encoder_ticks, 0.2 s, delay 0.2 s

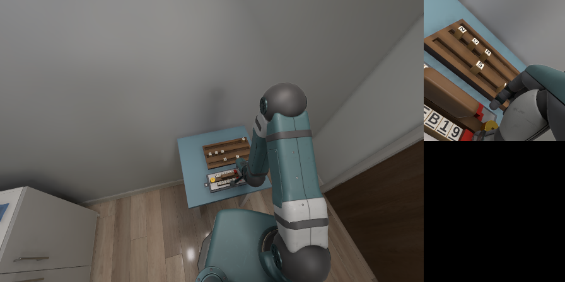R joints -21 53 140 -51 -2, 403 144 57, 3 -2 -100, 92 38 2, 23, tips 15 20 125, 15 73 126, 6 43 74. Torso joints 760. Base. Head 14 56. Camera 9 192 899, 54 14 -83, 25 -97 0
1815,2650,3636,1471,2022,23,15,20,125,15,73,126,6,43,74,760,0,0,2048,2212,2686

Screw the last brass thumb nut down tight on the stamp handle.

1863,2660,3681,1417,2026,21,15,22,124,15,72,126,6,43,74,760,0,0,2048,2212,2686
